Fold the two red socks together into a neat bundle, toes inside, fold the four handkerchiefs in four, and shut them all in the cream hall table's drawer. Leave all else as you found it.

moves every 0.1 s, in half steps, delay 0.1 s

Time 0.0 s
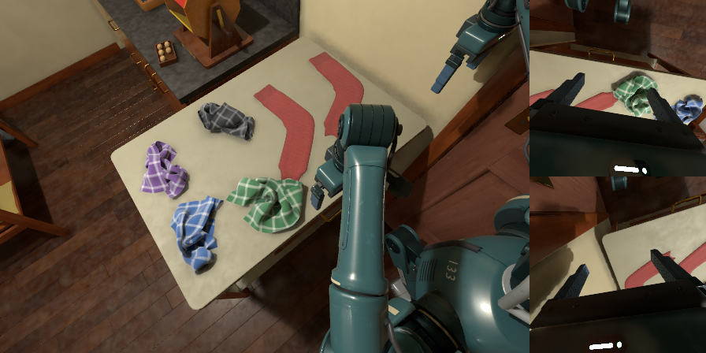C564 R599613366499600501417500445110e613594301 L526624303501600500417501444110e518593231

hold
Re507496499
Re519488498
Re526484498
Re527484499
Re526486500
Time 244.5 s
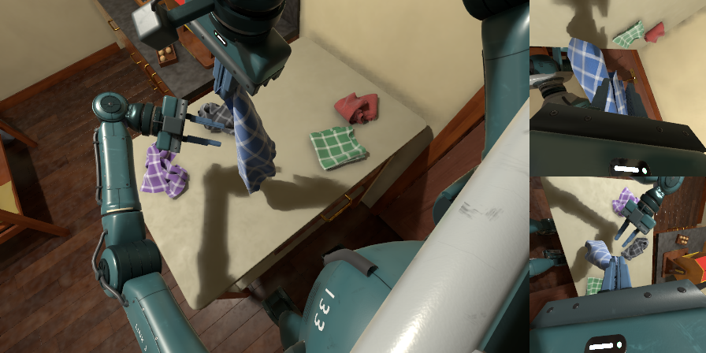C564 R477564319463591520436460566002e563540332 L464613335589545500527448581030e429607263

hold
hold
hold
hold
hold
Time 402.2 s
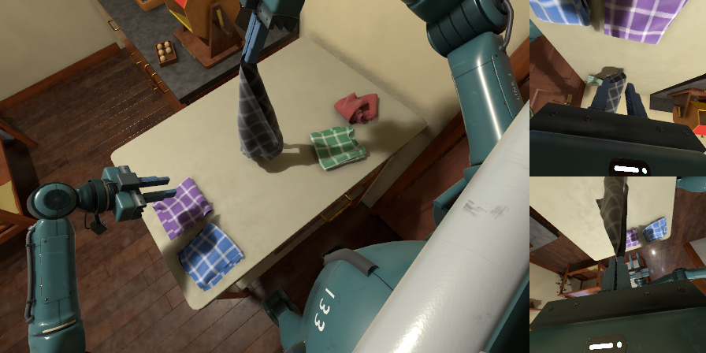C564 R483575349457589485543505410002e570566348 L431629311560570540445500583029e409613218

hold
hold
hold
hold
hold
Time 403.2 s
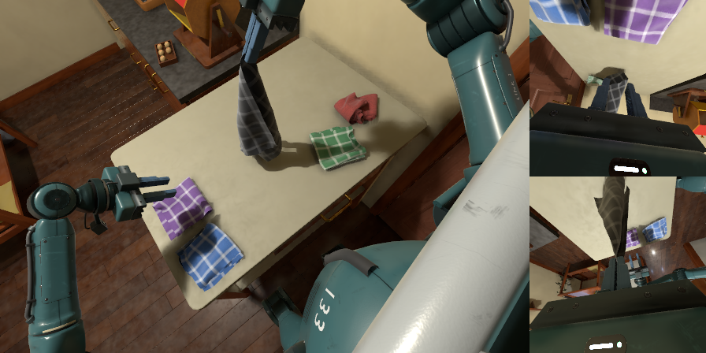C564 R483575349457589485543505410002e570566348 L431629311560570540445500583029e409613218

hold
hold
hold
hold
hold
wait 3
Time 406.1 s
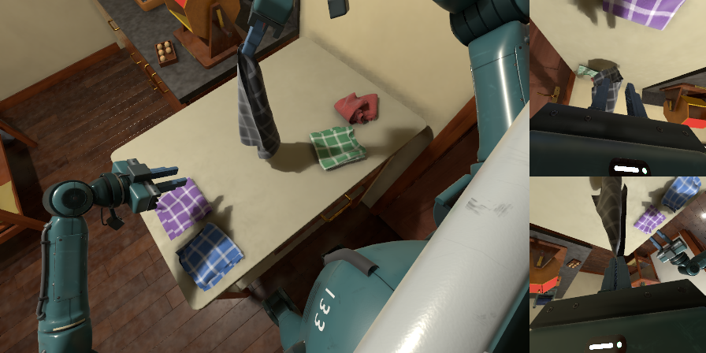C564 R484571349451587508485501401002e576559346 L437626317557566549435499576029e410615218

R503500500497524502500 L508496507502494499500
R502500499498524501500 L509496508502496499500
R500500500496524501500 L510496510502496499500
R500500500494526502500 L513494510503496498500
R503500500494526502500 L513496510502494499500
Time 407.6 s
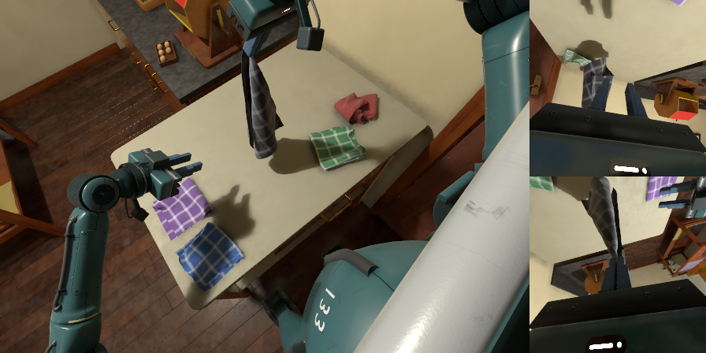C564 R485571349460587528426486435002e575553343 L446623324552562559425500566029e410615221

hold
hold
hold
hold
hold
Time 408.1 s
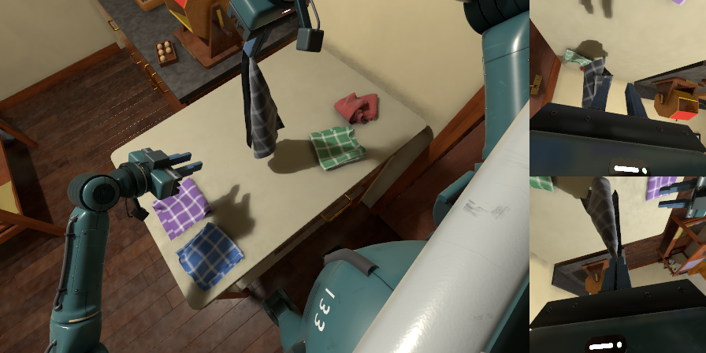C564 R485571349459587528425486435002e575553343 L446623324552562559425500566029e410615221

hold
hold
hold
hold
hold
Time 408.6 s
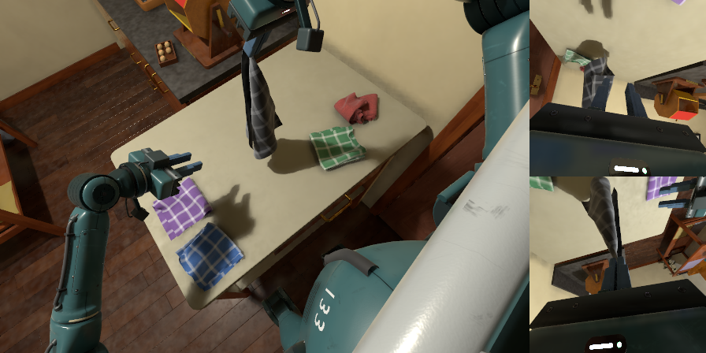C564 R485571349459587528425486435002e575553343 L446623324552562559425500566029e410615221

hold
hold
hold
hold
hold
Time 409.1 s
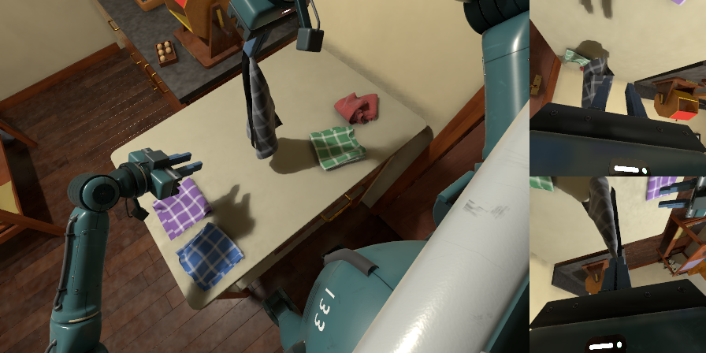C564 R485571349459587528425486435002e575553343 L446623324552562559425500566029e410615221

hold
hold
hold
hold
hold
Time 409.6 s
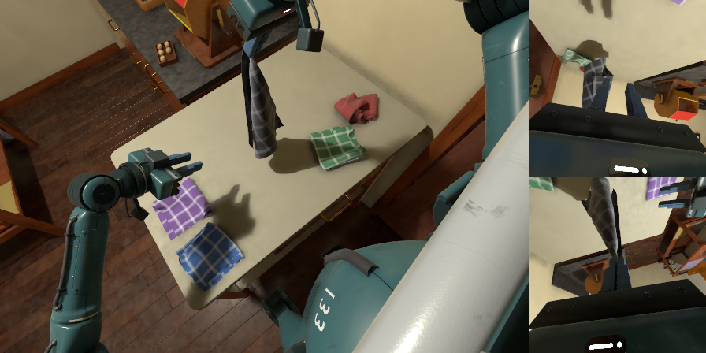C564 R485571349459587528425486435002e575553343 L446623324552562559425500566029e410615221

hold
hold
hold
hold
L503500500
L517500499503496498500
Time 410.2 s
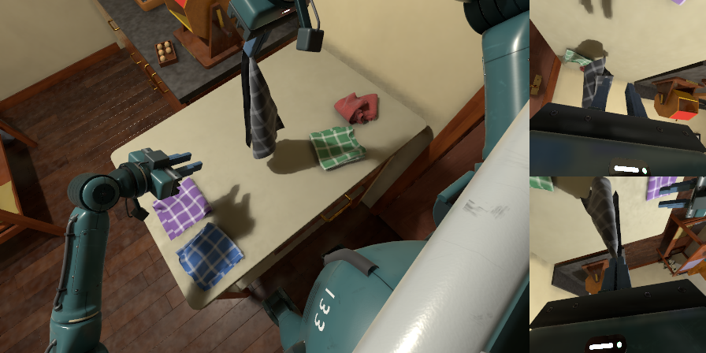C564 R485571349459587528425486435002e575553343 L446623324552562559425500566029e410615221

L531500501506490495500
L537498502508488497500
L540498502508488497500
L541498501508488494500
L540498502508488494500
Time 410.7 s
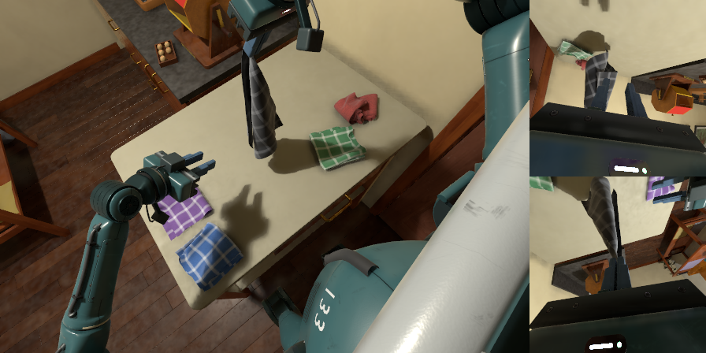C564 R485571349459587528425486435002e575553343 L455623325548557567419499559029e411617219

L538500501506488495500
L540500502508490497500
L537502509508490497500
L534508514506488495500
L531512517506490495500
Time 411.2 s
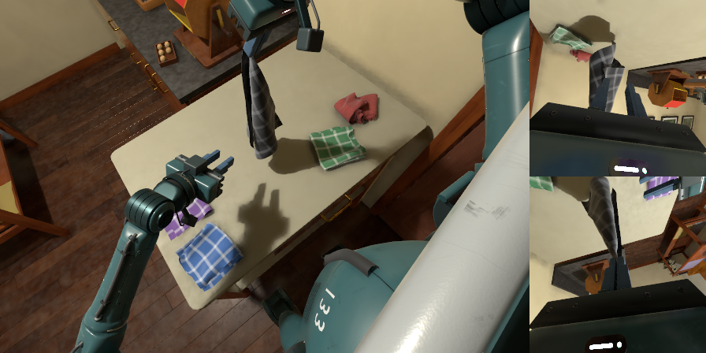C564 R485571349459587528425486435002e575553343 L465623326542551575413499549029e413621220

L530512519506490495500
L530512519506488495500
L530512519508490497500e518524519
L524516524504494499500
L518516529502496499500
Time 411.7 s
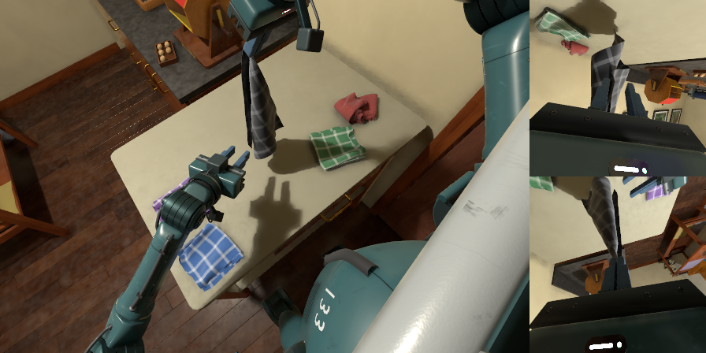C564 R485571349459587528425486435002e575553343 L473627331536545582409499541029e417628225

L515518532
L515518532
L515516532
L513516530
L508510519
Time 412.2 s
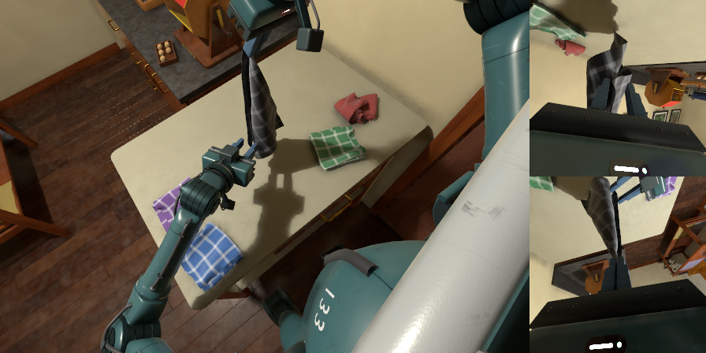C564 R485571349459587528425486435002e575553343 L477631340535544582408500540029e422632232

hold
hold
hold
L500500500
hold
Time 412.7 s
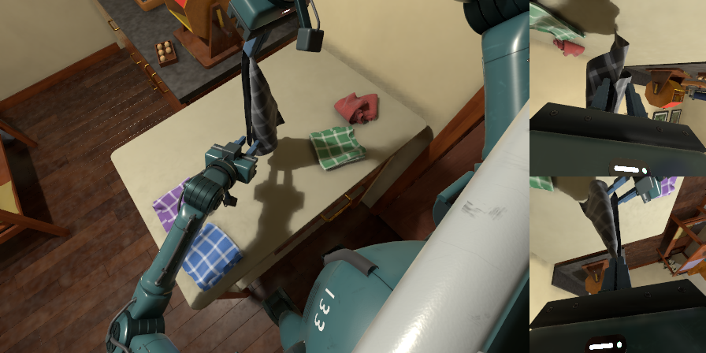C564 R485571349459587528425486435002e575553343 L478632342535544582408500540029e423633234

hold
hold
hold
hold
hold
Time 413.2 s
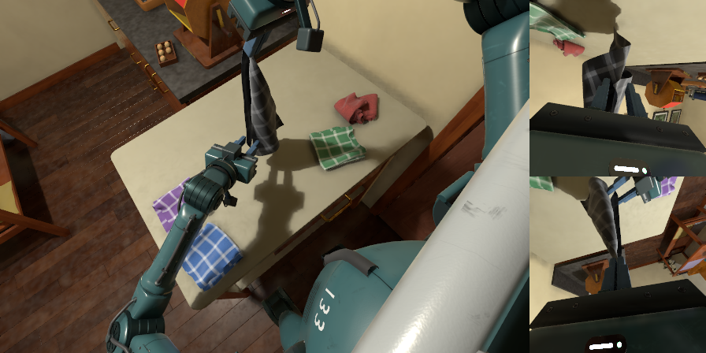C564 R485571349459587528425486435002e575553343 L478632342535544582408500540029e423633234

hold
hold
hold
hold
L501502502500500500487
L502502506500500500478
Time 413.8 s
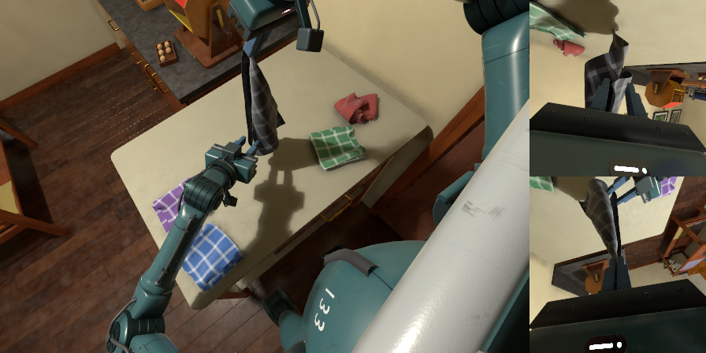C564 R485571349459587528425486435002e575553343 L478632342535544582408500540029e423633234

L502502506
L501502504
hold
hold
L500500500500500500495
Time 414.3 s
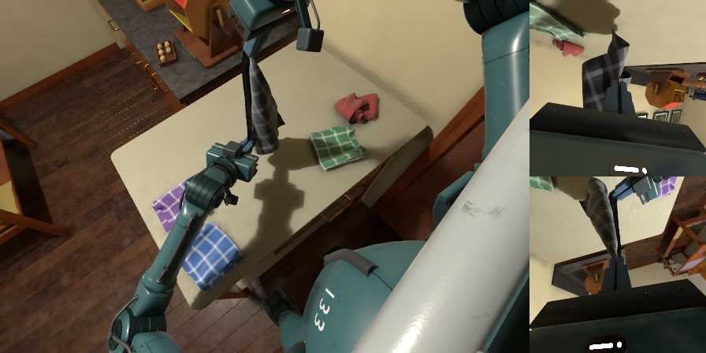C564 R485571349459587528425486435002e575553343 L478633343535544582408500540003e424633235

hold
hold
hold
hold
hold
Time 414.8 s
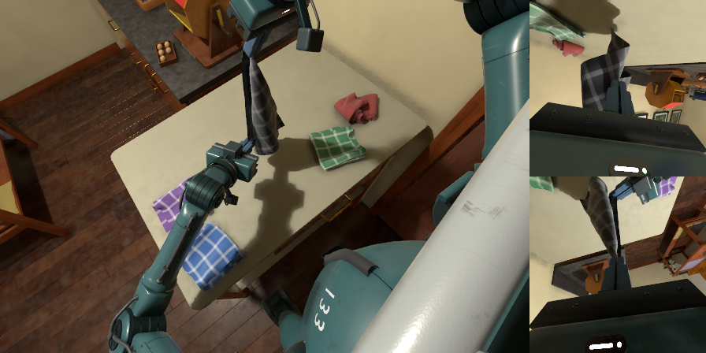C564 R485571349459587528425486435002e575553343 L478633343535544582408500540002e424633235

hold
hold
hold
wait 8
R507498499501492502500 L494492489496504505500
R517494499502482503500 L488482479493506508500
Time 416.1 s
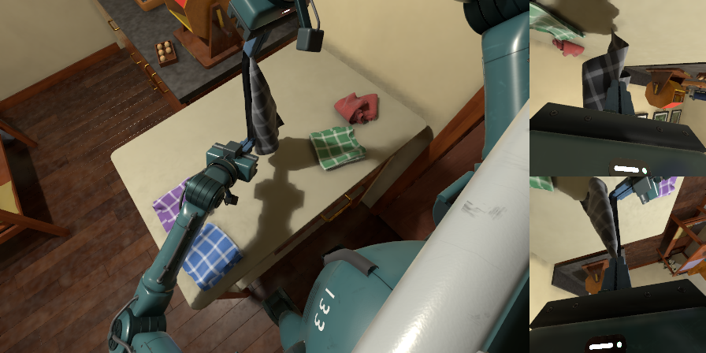C564 R485571349459587528426486434002e575553343 L478633343535545582408500540002e424633235

R522494498502478503500 L488478474490506510500
R522494498504480502500 L489480476490508510500
R522494498504480502500 L486480475489508509500
R522494498504480502500 L486478475489506509500
R520496497504478505500 L487478477490506510500
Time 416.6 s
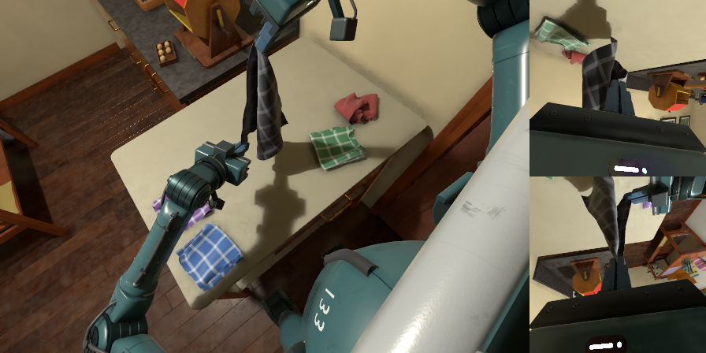C564 R491569348452585522440487421002e583556344 L475627336536555575411495546002e418625234

R518500496504478505500 L487478477492508509500
R519502498502478503500 L487478477490508510500
R518502496504480502500 L490478477490508510500
R519502495505480504500 L490478477490508510500
R519500495504478505500 L489478476490508510500
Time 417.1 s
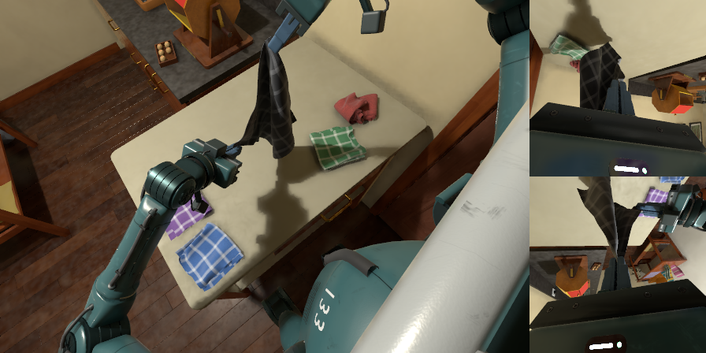C564 R496569347446582515458489410002e590561345 L472621329536564567416492553002e414617234

R518502496502478503500e527512499 L490478477490506510500
R516506498504480502500 L491480479489506509500
R516508495504480502500 L491480479489508509500
R516508495504478505500 L490480480492508509500
R516508495504478505500 L491480479492508509500
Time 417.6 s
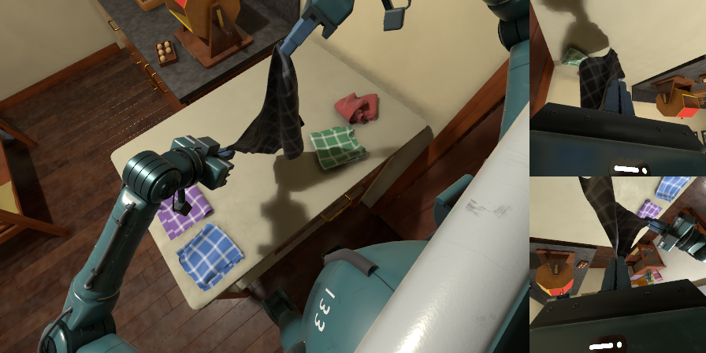C564 R501570346441580507476491403002e596565345 L469615323534574559420490559002e412610235

R516510495504478502500 L491480479490508510500
R515512493504478502500 L491480479490506510500
R512514493502480503500 L494482479490506510500
R514514495504480505500 L494484479490508510500
R515516493505478504500 L494482482489508509500
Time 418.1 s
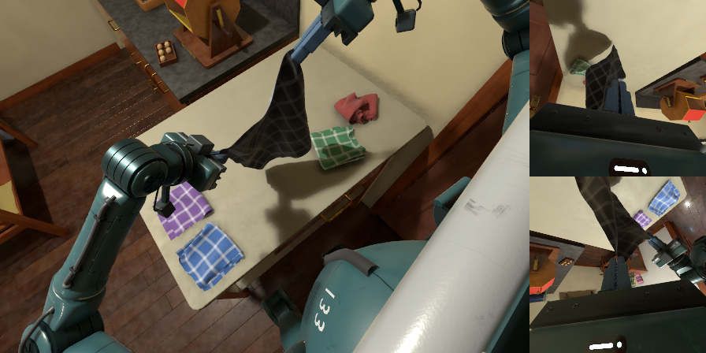C564 R505573345438578498496494400002e602570345 L467610317530581550425488565002e411603236

R515516493504478502500 L494482482489508509500
R512516493502478503500 L494482479490508510500
R512518493502480503500 L495484481490506510500
R511520491505480504500 L496486482490506510500
R511522491505480504500 L496486482490508510500
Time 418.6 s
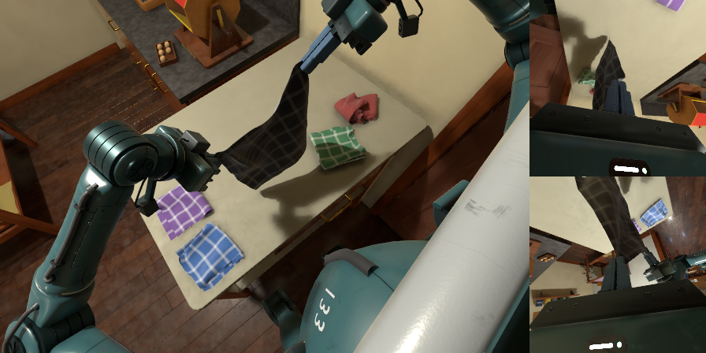C564 R508578343437576488516498401002e606576345 L465605312526588540431488572002e411597239

R510522490502478503500 L496484482492508509500
R510522490502478503500 L496484482490506510500
R511522491504478502500 L496484482489506509500
R511524491505480504500e514510495 L498486484489508509500e501472507
R509526488504480505500e515510493 L498486484490508510500e501468504
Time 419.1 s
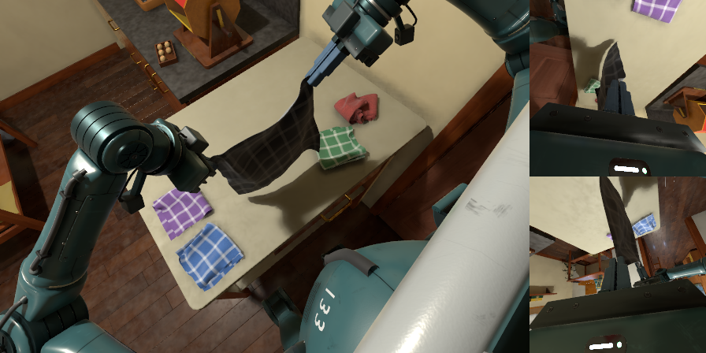C564 R511584340438575478536503407002e609580344 L464601307521593530437489577002e411591242

R509526488504478505500 L501486484490508510500e501464502
R507526489504478502500 L501486484492508509500e504468505
R507526489504480502500 L499484486492508509500e505470506
R507526489504480502500 L499486486492506509500e505468504
R505518494 L501492492494504505500
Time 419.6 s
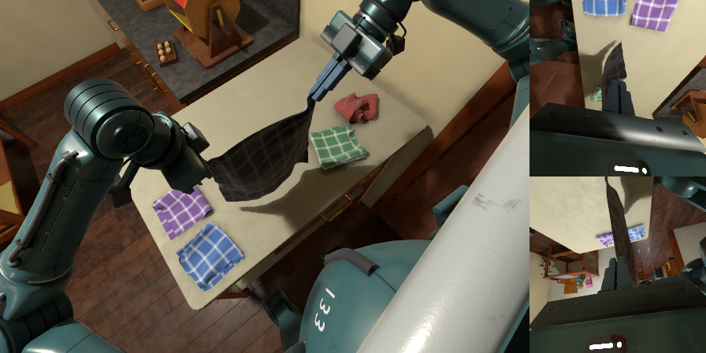C564 R513591337440574469553507415002e612583343 L464597303514597520444490582002e412582243

R502504499501496502500 L500496497
hold
hold
hold
hold
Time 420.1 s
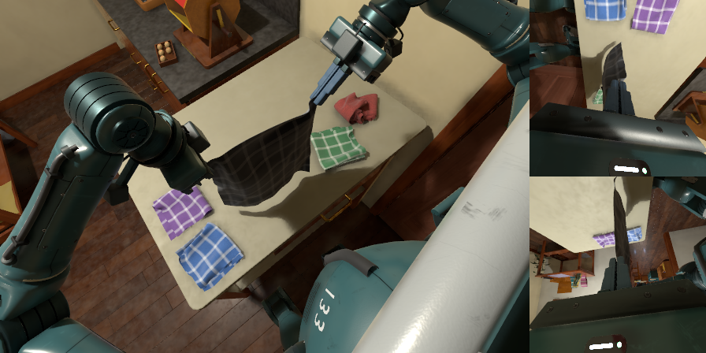C564 R514592337441574468556509417002e613585343 L464596302513597518445491583002e413580243

hold
hold
hold
hold
hold
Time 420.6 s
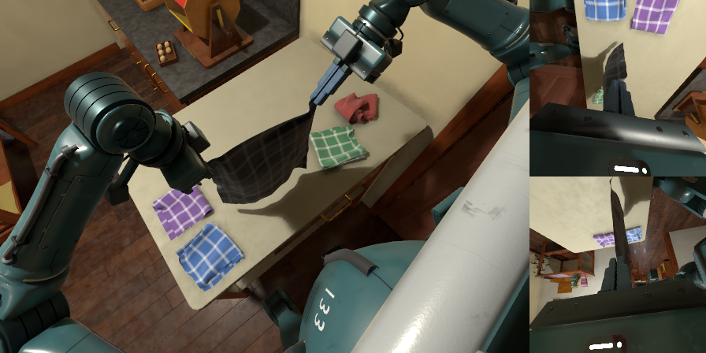C564 R514593337441574468555509417002e613585343 L464596302513597518445491583002e413580243

hold
hold
hold
hold
hold
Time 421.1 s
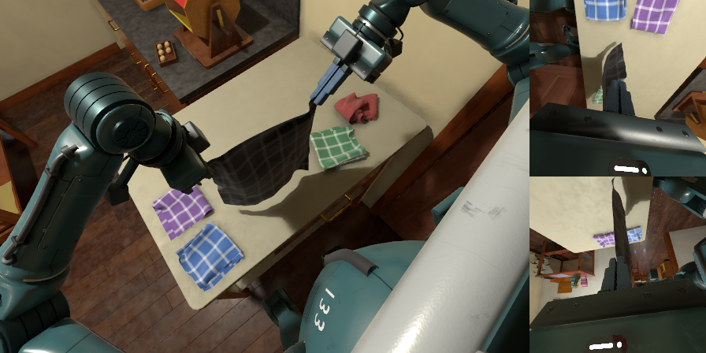C564 R514592337441574468555509417002e613585343 L464596302513597518445491583002e413580243

hold
hold
hold
hold
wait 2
R502502499497498500500 L500502497498500501500
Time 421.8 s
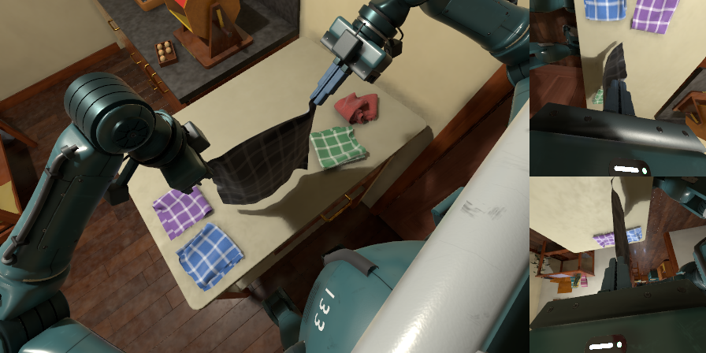C564 R514592337441574468555509417002e613585343 L464596302513597519445491583002e413580243

R503506498494498502500 L499506496494498502500e500486497
R506508498492496503500 L501506494492498503500e502482499
R507506499492496503500 L501506494492498503500e502484499
R507506499492498503500 L499508493492498503500e503480498
R506506498494500505500 L498506494492498503500e502480496
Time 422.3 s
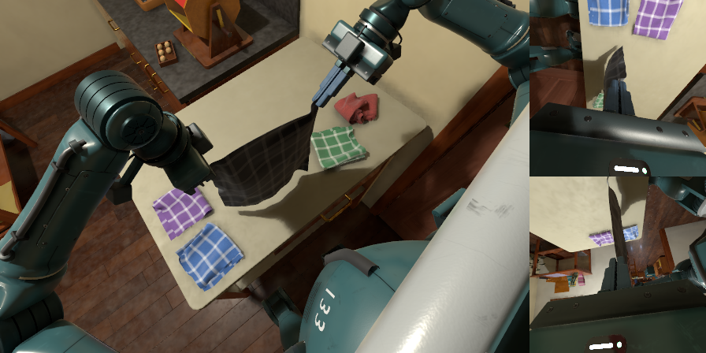C564 R515594337440571462557505418002e614586342 L464598301510599513444494583002e413577243

R505506496494500505500 L499504493494500505500
R505506496495498504500 L501504494495500504500e503486500
R504504499497498502500 L500504497497500502500e502490499
L499502498e502494499
hold
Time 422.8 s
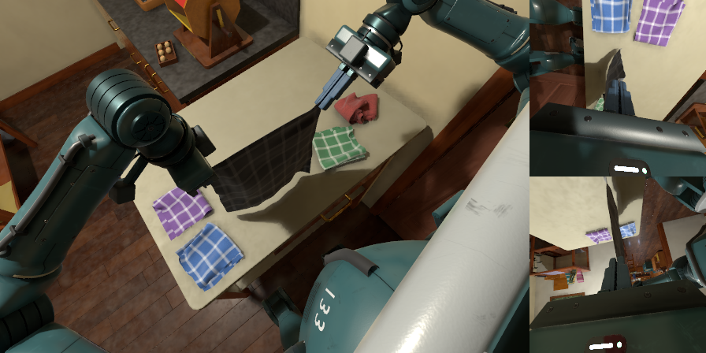C564 R516595336438567459558503418002e617587341 L464599300506599509443496582002e413573242

hold
hold
hold
hold
hold
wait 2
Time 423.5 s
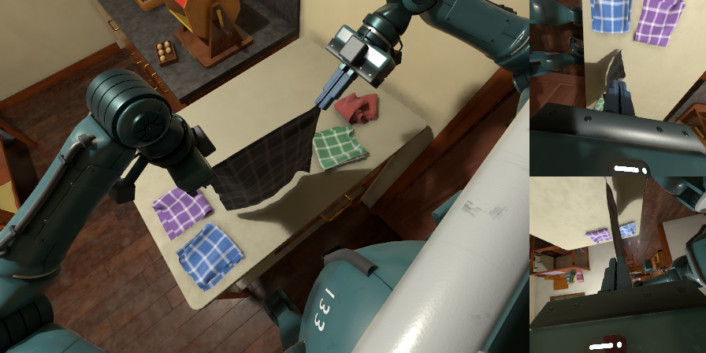C564 R516595336438567459558503418002e617588341 L464599300506599509443496582002e413573242

R495510509499500498500 L496510508497500500500e502490499
R491518517498500497500 L491518517494500499500e503486500
R489524521496500495500 L489522521494500499500e504494505
R489522521498500494500 L488522520494500499500
R489522521499500496500 L488522520
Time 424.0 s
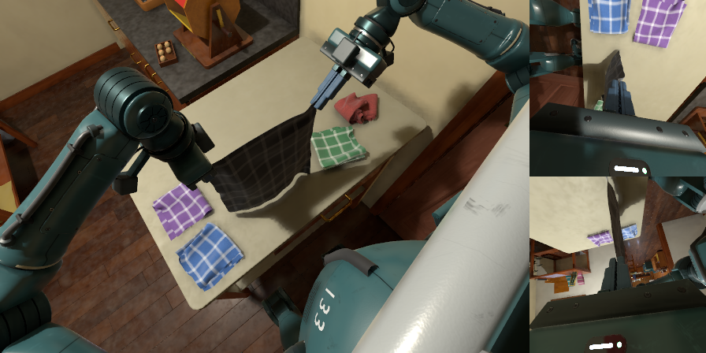C564 R514599340440568458558500418002e615588342 L462603303507600505443499582002e414571243

R487522523498500497500 L486522521497500500500
R487524523498500497500 L486522524497502500500
R486522524 L486522524497500500500
R486522524500500497500 L486522521497500500500
R487522523498500497500 L484522522497500500500
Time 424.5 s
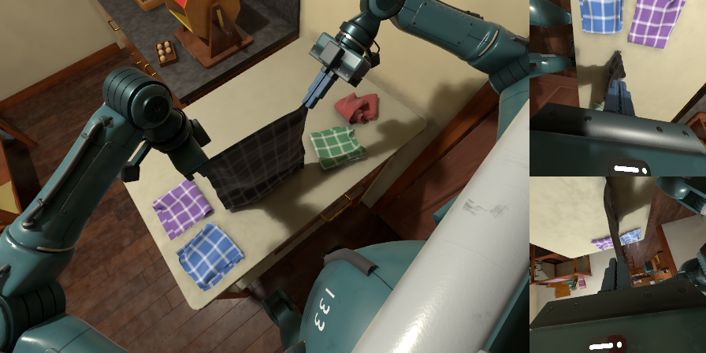C564 R511605346442569457558498418002e610590344 L458609309507600502443502582002e415574246

R486522524 L484522525497500500500
R484522525500500497500 L484524525
R482522526 L484524525
R483522524 L481522525
R483524524499500498500 L484520525499500498500
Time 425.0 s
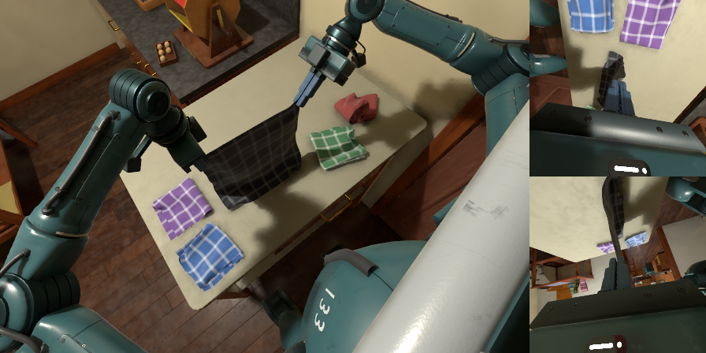C564 R506611352443570456558496418002e604592347 L454615316508600501443504582002e416578249

R484524525e476500508 L484522525
R482522526 L482522526
R484520525502502499500 L483522524498500501500
R484520525 L483520524
R484516525503500500500 L484518525501500502500
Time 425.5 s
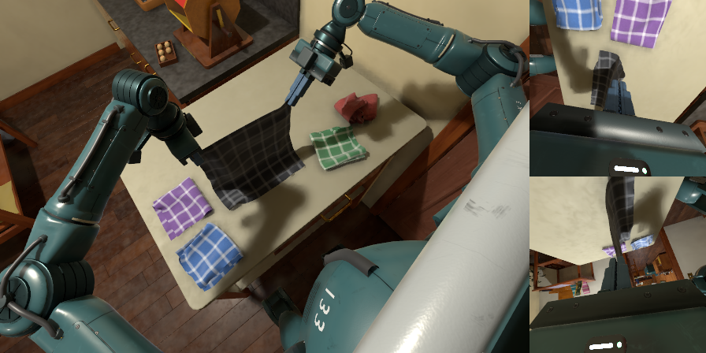C564 R502617359444571457557495418002e598593349 L449621323508600499443505582002e418580253

R483514524 L484514525504500502500
R484514525504500502500 L483514524504502502500
R484516525506500501500 L483514524504500502500
R484516525 L482516526504500502500
R483516524503500500500 L484516525
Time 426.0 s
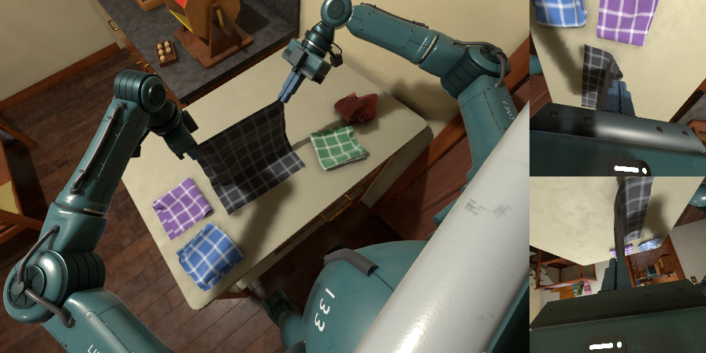C564 R497621366444571459557498418002e592595350 L444625329507600503443502582002e420582256

R484516522504500502500 L484514522501500502500
R491510515 L491508515
L496502505501500502500
L500500500
hold
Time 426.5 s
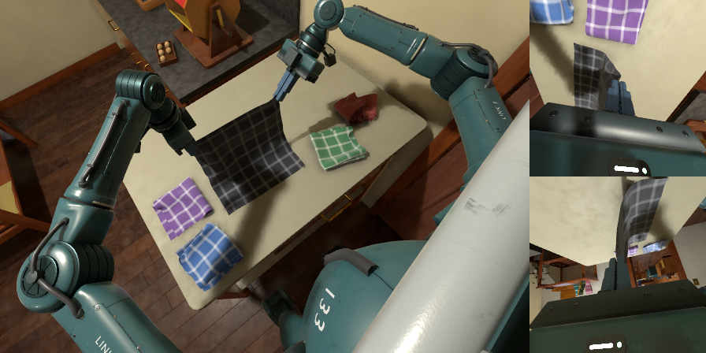C564 R495624370443572460557500418002e587596350 L442628333505600504443500582002e422584258

hold
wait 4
R500512497506500501500 L500512497505502504500e491498489
R501526494510502503500 L500526497509502505500
R504532492511502501500 L501530494511502507500
R504530492511502501500e522502496 L501530494512502509500
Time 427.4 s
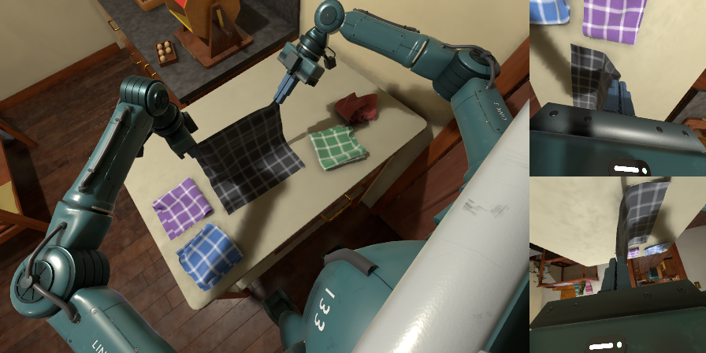C564 R495627369442573463557504418002e589597350 L442630333503600507444496583002e420584256

R506528485512502503500 L505528491512502509500
R511524481515502503500 L508526484512502509500
R514524479515502503500 L509522483512502509500
R511524479515502503500 L509522483512502509500
R511524479514502502500 L511522484513502510500
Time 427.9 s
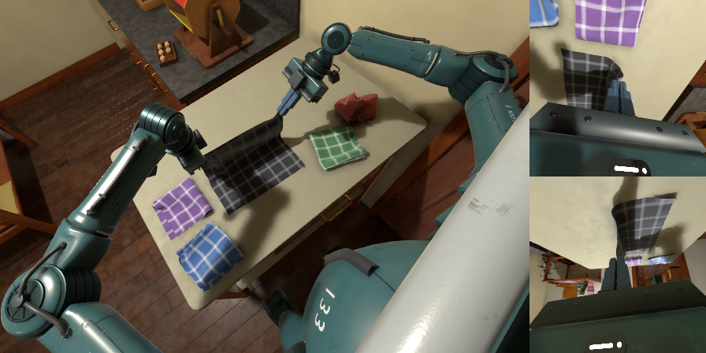C564 R497634365440575474555515418002e598599348 L443638330495598518446482582002e416587250

R512524480514502502500 L511522484513502510500
R512524480514504502500 L509520483512502509500
R512522480514504502500 L509520483511502507500
R511520481512502503500 L509520485511502507500
R512520483512502503500 L509518485511502507500
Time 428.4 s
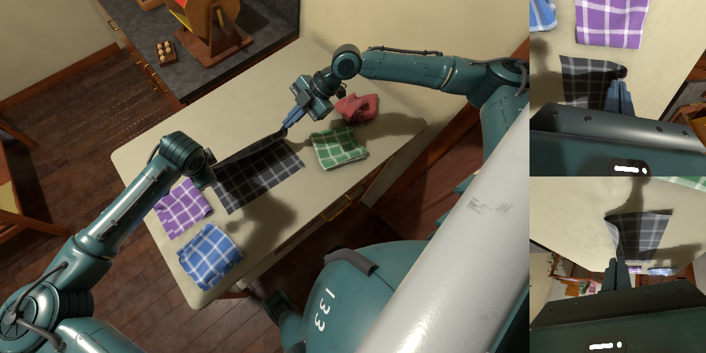C564 R500640360437577486552527419002e606599345 L446644325487595529449469580002e413590245

R512520483512502503500 L509518485511502507500
R511520481512504503500 L509518485511502507500
R511522481511504501500 L509518485511502507500
R511522481511504501500 L511518484512502506500e496506488
R511522481513504500500 L511518484512500506500
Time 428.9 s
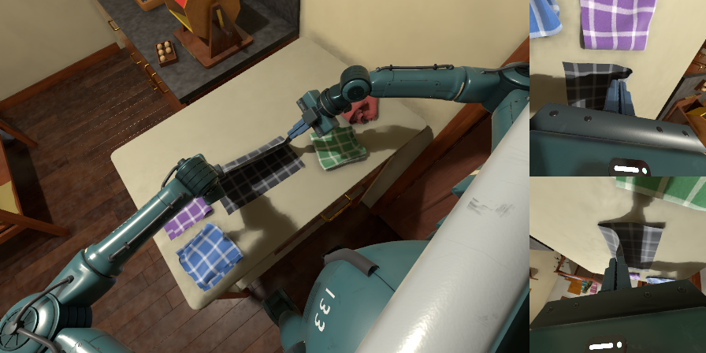C564 R503646355435576496549538421002e612600342 L448649321482590538453458578002e411593241

R514524482513504500500 L511520484511500507500
R514524482513504500500 L512522483509502508500
R512524480513506500500 L509522483509502508500
R512524480513506500500 L509520483511500507500
R509522483512504499500 L511520484509500505500
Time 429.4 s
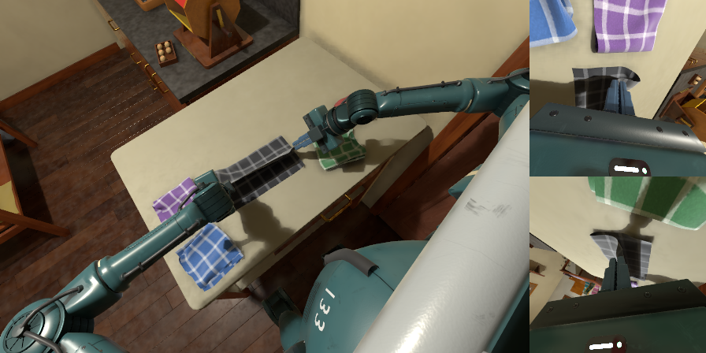C564 R507653350435576508545547424002e616602340 L451654317476585547457447573002e410596238

R507514489507502499500 L507512489
L502504496501500502500
hold
hold
hold
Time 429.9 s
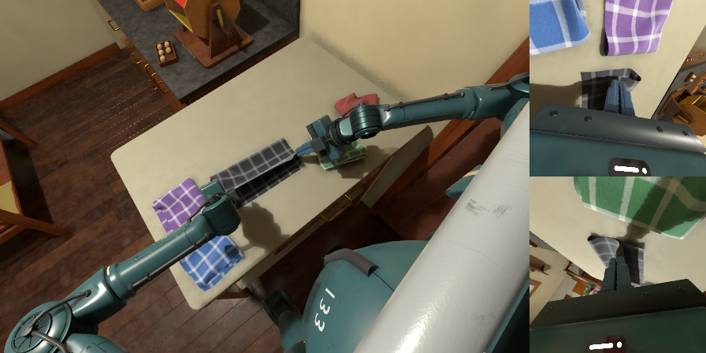C564 R508656347435575513544551426002e618603339 L453657314474582551459443571002e410599238

hold
hold
hold
R502502499502502499500 L500502500
R502506496503502498500 L502506496501500502500
R502508493504502499500 L504508495
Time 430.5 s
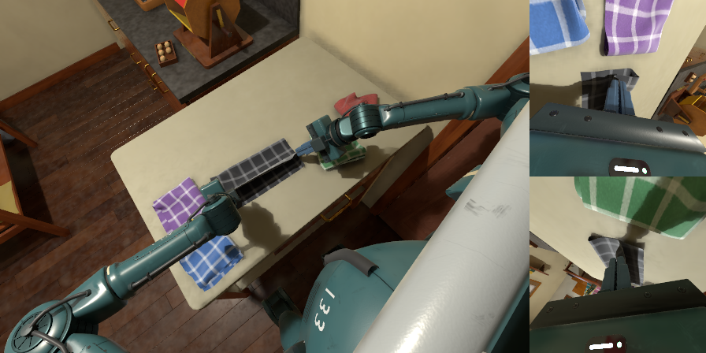C564 R508656347436575514544551426002e618603339 L453657314474582551459443571002e410599238

R504508495504502499500 L504506495503500500500
R505508494503502498500e498498501 L504506495503500500500
R505508494503504498500e498498501 L504506495
R504508495503504498500 L504506495502502503500
R505510494503502498500 L504508492
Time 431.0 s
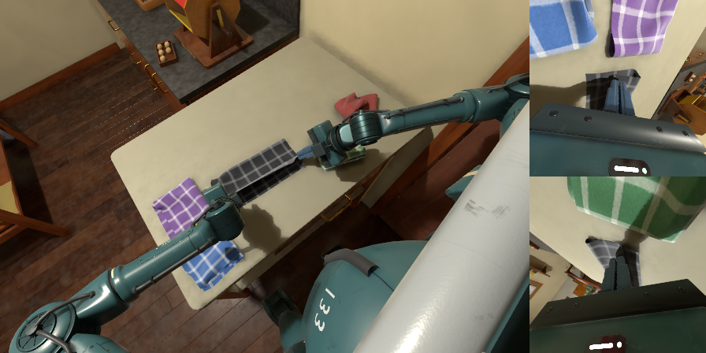C564 R509658345437576518543553427002e617603339 L454659313473581552459441570002e411601237

R504510492504502499500 L502508493503500500500
R504508495506502498500 L504508495
R504508495506502498500 L502508496501500502500
R504508495506504498500 L502508496502500503500
R504508495506504498500 L504508495502500503500
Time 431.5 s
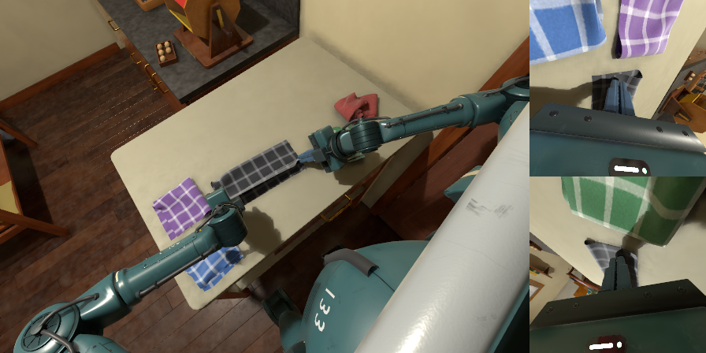C564 R510660344439576522542555428002e617605338 L455661312472580554460440569002e411602237

R504508495506504498500 L504508495502500503500
R504510495506504498500 L504508495
R505510496506504498500 L504508495501498502500
L502506496
R502502499 L500502500501500502500
